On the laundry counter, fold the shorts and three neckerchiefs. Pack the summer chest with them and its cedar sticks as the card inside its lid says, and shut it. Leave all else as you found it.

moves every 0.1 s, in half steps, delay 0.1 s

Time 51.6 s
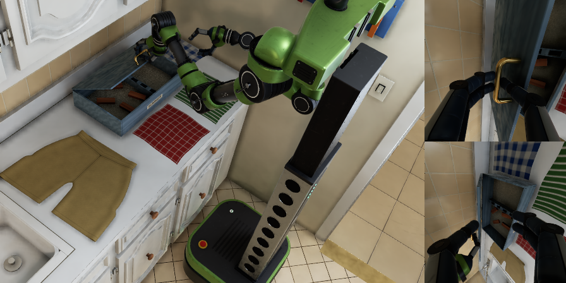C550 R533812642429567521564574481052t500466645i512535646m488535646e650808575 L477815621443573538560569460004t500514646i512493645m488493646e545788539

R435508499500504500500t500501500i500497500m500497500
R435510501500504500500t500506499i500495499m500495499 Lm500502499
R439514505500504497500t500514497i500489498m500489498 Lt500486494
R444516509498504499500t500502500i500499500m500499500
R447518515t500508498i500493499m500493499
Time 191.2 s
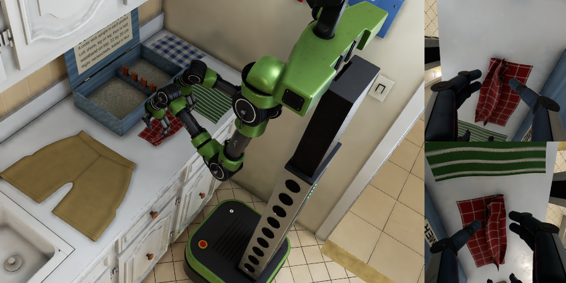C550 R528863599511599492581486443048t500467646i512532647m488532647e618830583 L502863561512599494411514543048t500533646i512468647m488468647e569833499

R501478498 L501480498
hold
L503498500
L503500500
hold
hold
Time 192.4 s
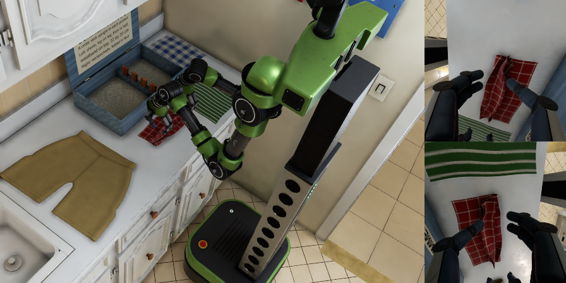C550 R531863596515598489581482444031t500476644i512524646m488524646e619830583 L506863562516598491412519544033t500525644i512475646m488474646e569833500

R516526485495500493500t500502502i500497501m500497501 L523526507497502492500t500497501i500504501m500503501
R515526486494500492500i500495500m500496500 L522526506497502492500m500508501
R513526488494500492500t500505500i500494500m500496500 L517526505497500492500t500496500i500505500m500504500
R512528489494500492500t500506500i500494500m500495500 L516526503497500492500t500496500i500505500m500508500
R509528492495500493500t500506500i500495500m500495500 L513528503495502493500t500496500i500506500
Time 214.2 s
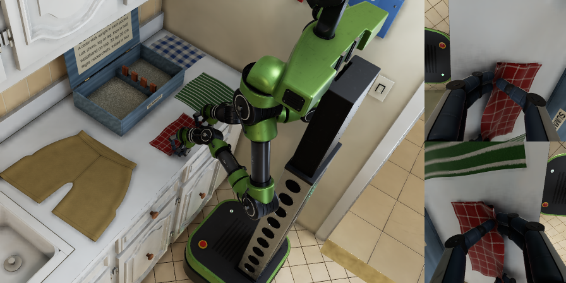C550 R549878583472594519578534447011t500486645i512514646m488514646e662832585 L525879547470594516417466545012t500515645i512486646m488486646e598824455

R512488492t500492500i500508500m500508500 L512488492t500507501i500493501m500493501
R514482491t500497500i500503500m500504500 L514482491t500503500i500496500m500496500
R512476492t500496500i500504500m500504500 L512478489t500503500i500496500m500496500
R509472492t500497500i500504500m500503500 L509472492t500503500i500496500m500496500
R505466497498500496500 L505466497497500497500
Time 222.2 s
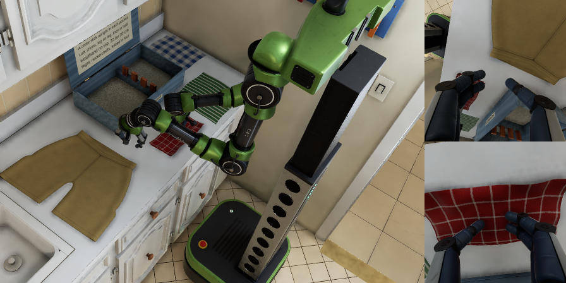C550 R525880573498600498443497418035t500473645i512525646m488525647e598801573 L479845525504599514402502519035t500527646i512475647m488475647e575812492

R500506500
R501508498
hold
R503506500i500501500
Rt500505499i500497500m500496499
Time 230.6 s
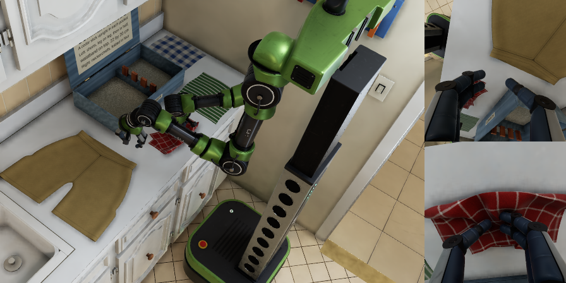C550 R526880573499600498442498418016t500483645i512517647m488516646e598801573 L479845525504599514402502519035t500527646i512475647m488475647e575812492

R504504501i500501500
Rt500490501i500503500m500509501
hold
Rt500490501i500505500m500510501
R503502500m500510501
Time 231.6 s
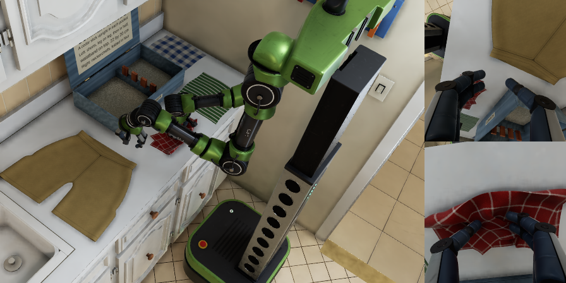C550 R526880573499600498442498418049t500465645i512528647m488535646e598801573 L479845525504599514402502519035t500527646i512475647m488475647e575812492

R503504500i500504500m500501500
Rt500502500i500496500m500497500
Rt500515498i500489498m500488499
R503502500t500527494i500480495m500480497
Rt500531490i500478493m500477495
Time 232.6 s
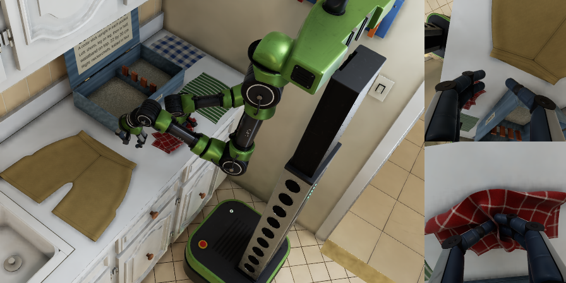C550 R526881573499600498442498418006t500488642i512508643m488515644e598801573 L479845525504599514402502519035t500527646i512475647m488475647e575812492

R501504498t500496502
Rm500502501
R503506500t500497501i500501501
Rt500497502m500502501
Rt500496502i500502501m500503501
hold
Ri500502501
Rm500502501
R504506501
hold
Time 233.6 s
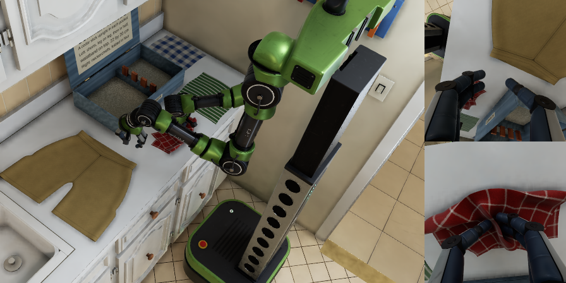C550 R526881573499600498442498418011t500485644i512510645m488518646e598801573 L480845525504599514402502519035t500527646i512475647m488475647e575812492

hold
R504498501502498501500
R504488501503496503500
R503472500506494505500
R501458498508492507500
R502450501509490508500t500493501i500512501m500504501
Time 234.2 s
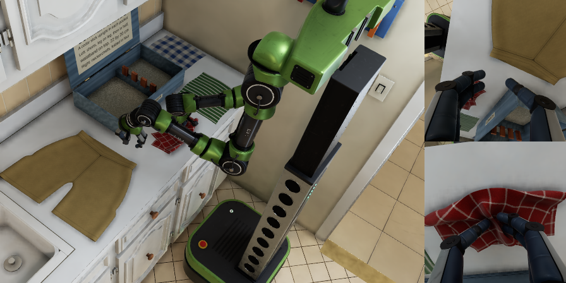C550 R526876573496600501445499416015t500482645i512511646m488519646e601802573 L479845525504599514402502519035t500527646i512475647m488475647e575812492

R503448505508490507500t500485501i500520501m500512501
R501454508506492505500i500519500m500512500
R501466508505494504500
R499478507
hold
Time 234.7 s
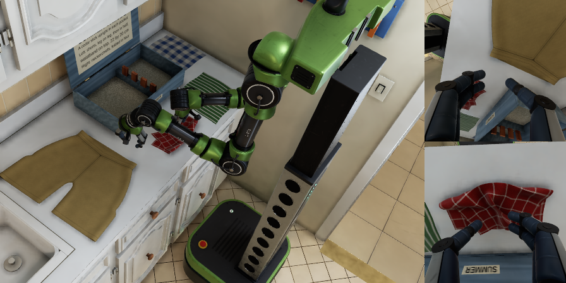C550 R526867575492600505450500413046t500468646i512531646m488531646e606804573 L479845525504599514402502519035t500527646i512475647m488475647e575812492

hold
hold
R510498516500494500500 L514506518497502500500
R518494534500488500500t500501499 L527510537496504499500t500501500i500499500m500499500
R532490560498480499500i500499500m500499500 L545516564490508499500
R543484578497474497500t500501500i500500501m500500501 L559518581487512499500i500498500
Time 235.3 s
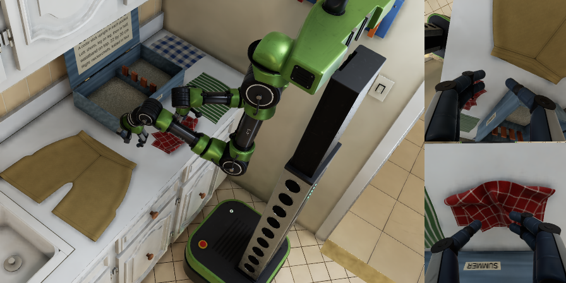C550 R527866578492600505454501411046t500468645i512532646m488532646e610806575 L482846529505599512402502521035t500527646i512475647m488474647e576812492

R553480589497470497500t500504500i500497500m500497500 L570518593486514501500t500501500i500499500m500499500
R557480590497468497500t500502500 L572516597487514502500t500501500i500499500m500499500
R558482588498466493500t500506499i500495499m500494499 L573514596490514505500i500499500
R560486587498466490500t500501500i500498500m500498500 L574512594492514506500t500501500m500498500
R560490587501466487500t500503500i500498500m500498500 L577510591496514507500i500499500
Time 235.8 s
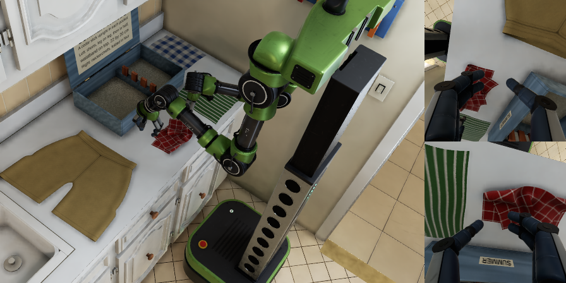C550 R538861597495600500476499403038t500472645i512528646m488528646e624810581 L496849549504600502405503530038t500528646i512473647m488473647e578812491

R561496588501468487500t500498500i500500501m500501500 L580510591498514506500m500499500
R562502587500468484500t500498500 L581512590500516506500
R562506584499468483500 L578514590502516504500
R562508578496466483500 L574518591502514501500
R562510575493466486500 L570522593502514501500
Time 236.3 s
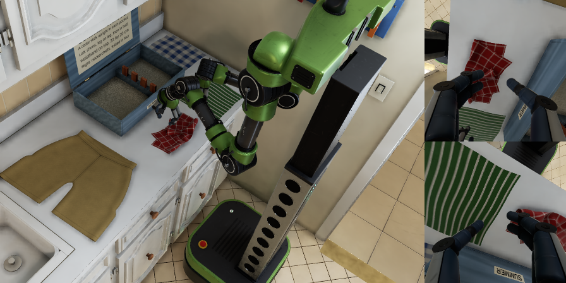C550 R552861616506600499501499400039t500471645i512528647m488528646e633812583 L513852570499600500409499541039t500529646i512472647m488472647e577812493

R560510574494464489500 L567524596502514501500
R557510571492464493500 L563526598502514501500
R554510572493462496500 L563526598500512500500
R552510572493464499500 L563526598500512500500
R546510575495464506500 L566522598501512498500
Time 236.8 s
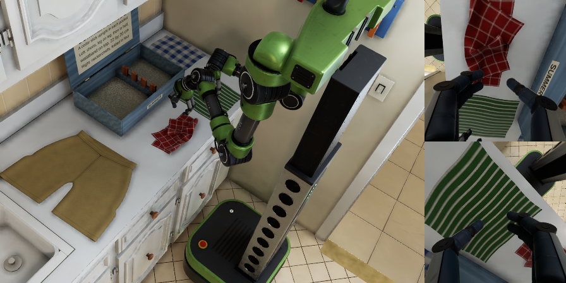C550 R565863633514599495528491404040t500471645i512528647m488528646e640812582 L527857591498600499413498550039t500529646i512472647m488472647e574811504

R542508577496464510500 L567522596501512498500
R535504581502466515500 L570518593501512498500
R530498584505468518500 L571518589500510497500
R523496576508476518500 L563512574501508496500
R518494561508482515500 L549510556501506496500
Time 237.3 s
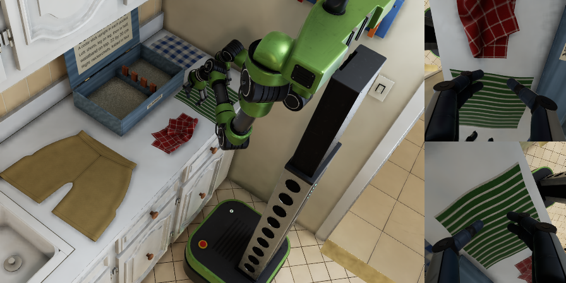C550 R572864651506600497552494415040t500471645i512528647m488528646e643812581 L542861612499600499418499557039t500529646i512472647m488472647e573808519

R511496536506490511500 L530506532
hold
hold
hold
hold
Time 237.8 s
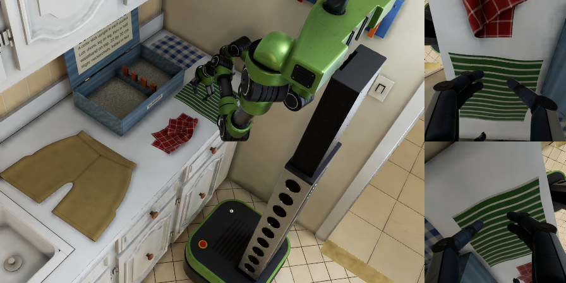C550 R574863657500600500557500418040t500471645i512528647m488528646e643812580 L547862618500600500419500559039t500529646i512472647m488472647e574807522

hold
L498500499
R500502497
hold
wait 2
R501510498 L501510498
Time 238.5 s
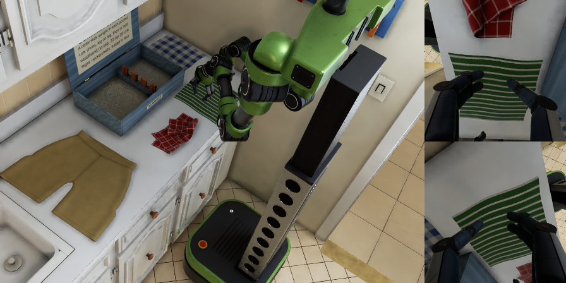C550 R574863657500600500557500418040t500471645i512528647m488528646e643812580 L547862618500600500419500559039t500529646i512472647m488472647e574807522

R503518500 L501518498
R503532500 L502532501
R503540500 L502542501
R503548500 L503548503
R503548500 L502550501
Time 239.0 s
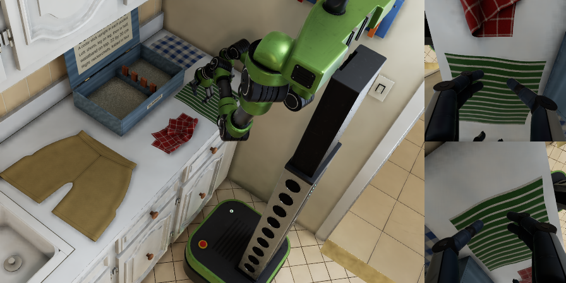C550 R574868657500600500557500418040t500471645i512528647m488528646e643812580 L547868618500600500419501559039t500529646i512472647m488472647e573807523

R503550500 L502550501
R503548500 L501548498
R501540498 L501540498
R501530498 L501532498
R500518497
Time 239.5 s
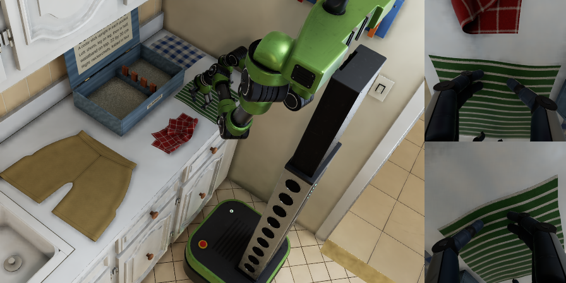C550 R574878658500600500557500418040t500471645i512528647m488528646e643812580 L547878619500600499419501559039t500529646i512472647m488472647e573806525

hold
hold
R501502498 L500502497
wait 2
R501504498 L501504498
R501506498 L501508498
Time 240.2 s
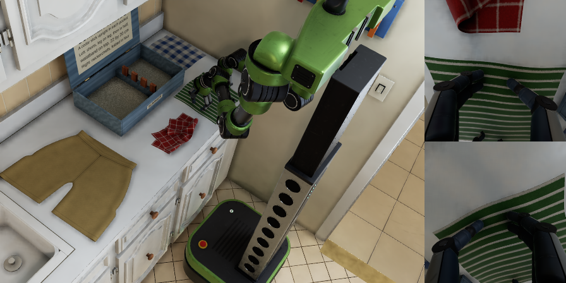C550 R574880657500600500557500418040t500471645i512528647m488528646e643812581 L547879619500600500419500559039t500529646i512472647m488472647e573806525

R501508498 L501510498
L501510498
L501510498
L501514498
hold
Rt500502500i500498500m500498500 L501510498
R500508500t500505499i500496499m500496499 Lt500494498i500505499m500505499
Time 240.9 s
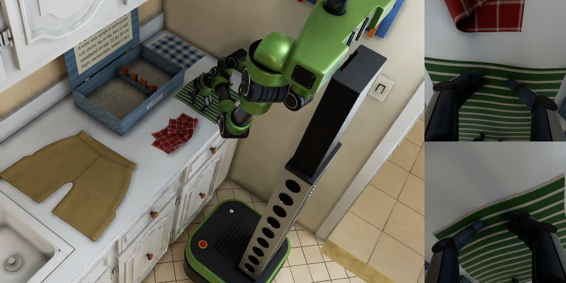C550 R574880657500600500557500418039t500471645i512528646m488528646e643812581 L547880619500600500419500559039t500528645i512472646m488472646e573806525

Rt500502500i500498500m500498500 Lt500487496i500510498m500510498
Rt500506499i500494499m500495499 L500508497t500482494i500514496m500514496
Rt500501501i500498501m500498501 Lt500482494i500514496m500515496
Rt500508498i500494499m500494499 L498506499t500487496i500511497m500512497
Rt500518493i500486496m500486496 L500506500t500513506i500492504m500492504
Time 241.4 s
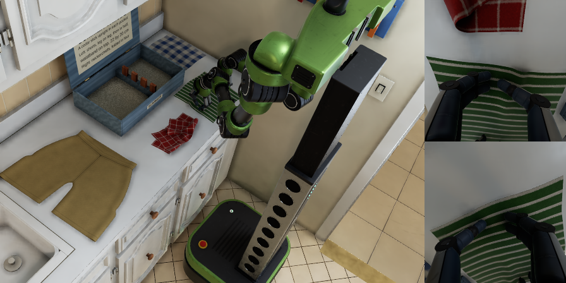C550 R574880658500600500557500418029t500477645i512523646m488524646e643812581 L547881619500600500419501559003t500508639i512488642m488488642e573806525

R500502500t500525489i500480493m500480493 L500500500t500517507
L501500498i500487505m500487505
Rt500512496i500488497m500488497 Lt500510503i500489503m500489503
Rt500506499i500492499m500492499 Lt500509502i500491502m500490502
Rt500506500 Li500491502
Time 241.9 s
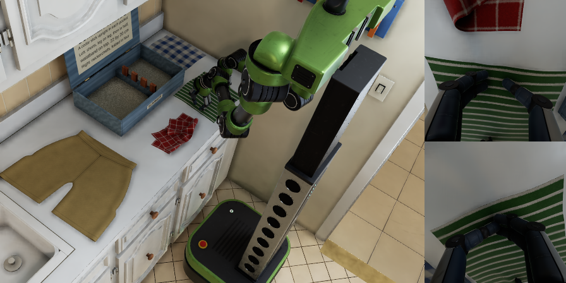C550 R574881658500600500557500418000t500499637i512505641m488506641e643812581 L547880619500600500419500559027t500522645i512478646m488478646e573806525

Rt500485509i500509506m500509506 Lt500503501i500496501m500497501
R500494497t500490508i500505505m500505505 L501502496t500497501i500503501m500504501
R500482497t500492507i500503504m500503504 L501490496t500496500i500504500m500505500
R498466499t500500502i500498501m500498501 L500472494500502500500t500495500i500505500m500505500
R497452497t500504500i500495500m500496500 L497454497500504500500t500494500i500506500m500506500
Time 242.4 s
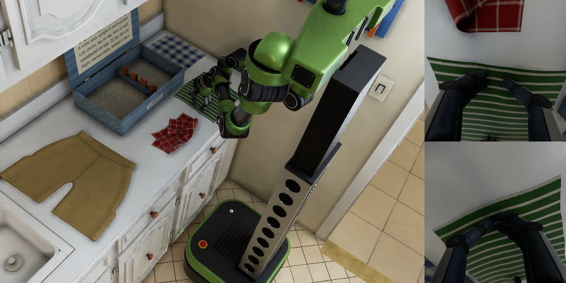C550 R574878658500600500557500418002t500490645i512510647m488510647e643812580 L547878619500600500419500559023t500520646i512480647m488480647e573806524

R494444498t500505500i500495500m500495500 L497444497t500494500i500505500m500506500
R494440498t500503500i500498500m500498500 L496442499500504500500t500494500i500505500m500506500
R492440501t500508496i500493497m500493497 L494442500500504500500t500494500i500506500m500506500
R489442501t500519489i500484492m500485492 L492442501500504500500t500494500i500505500m500506500
R485442502t500527481i500477487m500477487 L487442502499504502500t500494500i500505500m500506500
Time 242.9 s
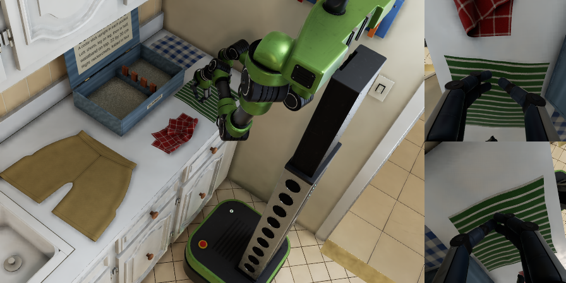C550 R572865658500600500557500418000t500497643i512503645m488504645e642812581 L546866619500600500421500562006t500512646i512488647m488489647e573807523

R483442504498498499500t500523485i500481489m500481490 L483442504500504500500t500494500i500506500m500506500
R480442504t500515491i500487493m500487493 L481442507500504500500i500506500m500506500
R478444507t500506497i500494497m500494497 L478444507500504500500i500506500
R479452506500498500500t500501500i500499500m500499500 L479452506t500490496i500507497m500508497
R482460505t500494503i500503502m500504502 L480462504500502500500t500488494i500509496m500510495
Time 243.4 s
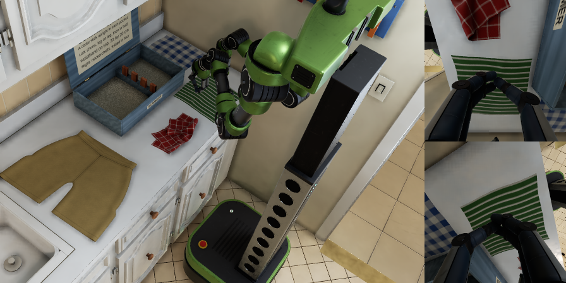C550 R568852659500600500558500419000t500500642i512502645m488502645e638812585 L541853620500600500423500564000t500505646i512495647m488496647e571806525

R490476502t500495502i500503501 L487476502
R496488502
Rt500496501m500502501 Lt500492496i500506497m500507497
Ri500502501 Lt500496498i500504498m500504498
Lt500501500i500500499m500501500
Ri500503501m500502501 Li500499500m500500499
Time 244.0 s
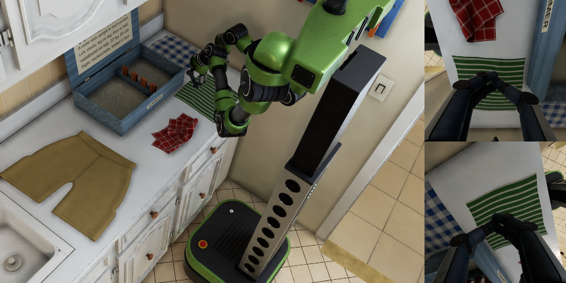C550 R566849660500600500559500419000t500497642i512503646m488504646e637812587 L540850621500600500423500564000t500504645i512496646m488496647e571805526

Li500500499
Rt500497501 Lt500498499i500501500m500502499
Ri500501500m500501500
R504506495t500498501i500501500m500502500 L505506497t500500499i500501500m500501500
R507512495t500496501i500503500m500504500 L508512497t500502500i500499500m500498500
R514522493t500492502i500507501m500507501 L514522493500498500500t500509501i500493501m500492501
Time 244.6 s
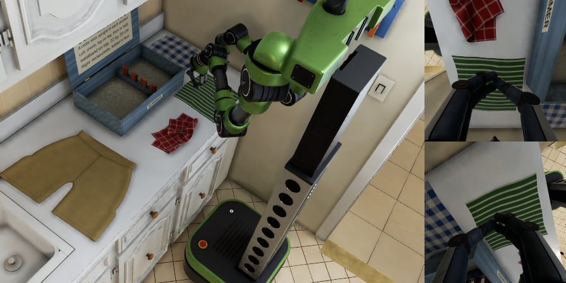C550 R567850659500600500559500419000t500493644i512506646m488507646e637812586 L540851621500600500423500564000t500505644i512495646m488496646e571805526

R517530493t500494502i500506501m500505501 L517530493t500504501i500497500m500496500
R519536493t500492501i500508500m500508500 L521536492500498500500t500510501i500491500m500491500
R519538493t500497500i500503500m500503500 L519538493500496500500t500503500i500497500m500497500
R518538492500502500500t500494500i500506500m500507500 L518538492t500508500i500491500m500491500
R517538493t500497500i500503500m500503500 L517538493500496500500t500502500i500497500m500497500
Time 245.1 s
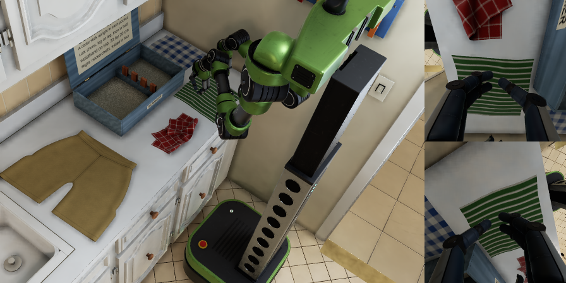C550 R570857658500600500558500419013t500484645i512515647m488515647e640812583 L544858620500600500422500562010t500514645i512487646m488487647e572806524

R515538492t500494500i500506500m500506500 L515540492t500508500i500492500m500492500
R514538493t500498500i500502500m500502500 L514540493500496500500t500503500i500497500m500497500
R512538495t500494500i500507500m500506500 L512540495t500508500i500492500m500492500
R511540496t500498500i500502500m500502500 L510538495t500502500i500497500m500497500
R508540497t500493500i500507500m500507500 L508538497500496500500t500507500i500493500m500493500
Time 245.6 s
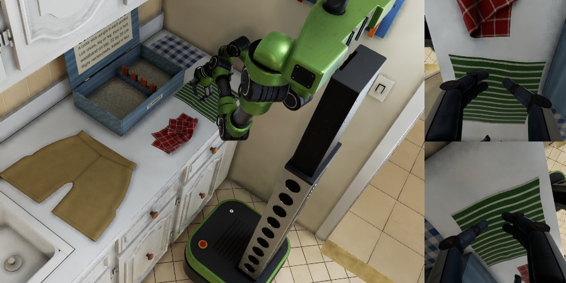C550 R573865657501600500558499419026t500477645i512521647m488521647e643812581 L547866619500600499421501561027t500523646i512479646m488479647e573807523

R505540497502502501500t500498500i500502500m500502500 L505538497t500502500i500497500m500497500
R503540497t500494500i500506500m500506500 L504540498t500506500i500494500m500494500
R503540497 L503540497502498501500
R503540497500500500500 L503540497
R501540498 L501540498
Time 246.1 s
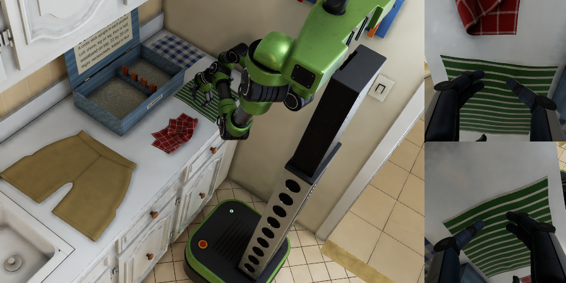C550 R574874657500600500557500418038t500471646i512527647m488527647e643812580 L548875618500600499419500559039t500529646i512473646m488472647e573806524

R501536498 L501536498
R501528498 L501528498
R501518498 L501518498
hold
hold
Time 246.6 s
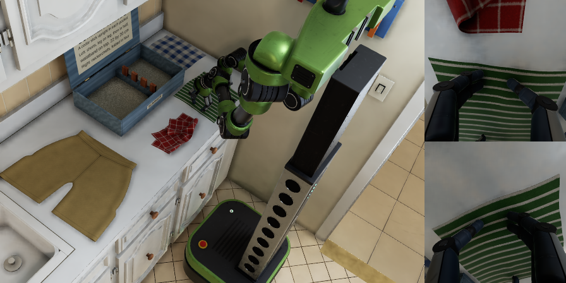C550 R574879657500600500557500418039t500471646i512528647m488528647e643812581 L548880618500600500419500559040t500529646i512472646m488472647e573806525

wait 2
R501502498 L500504497
R501504498 L500506497
R501506498 L500510497
R500506497 L501512498
R498506499
R498508499 L500510497
